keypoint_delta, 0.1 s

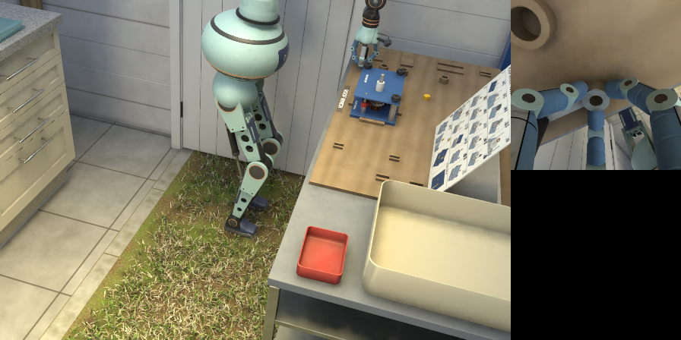R 468 885 1923, -1 100 1, -98 -1 -21, 21, tips 0 -17 146, 16 9 146, -17 10 146. Base. Camera 1755, 5 59 80, 100 -8 0

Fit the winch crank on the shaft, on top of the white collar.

R500500500485500497514500503t500517491i478489486m523486486 B500500500
